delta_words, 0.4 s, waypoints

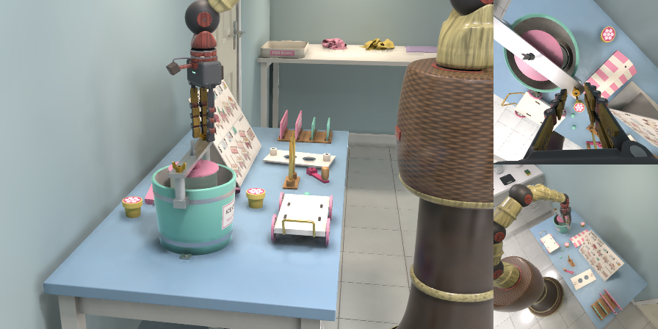R -104 420 1478, 0 100 0, -52 0 85, 38. Base. Camera 662, 0 33 95, 100 0 0

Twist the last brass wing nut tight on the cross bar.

R right 0 ccw 45 B500500500
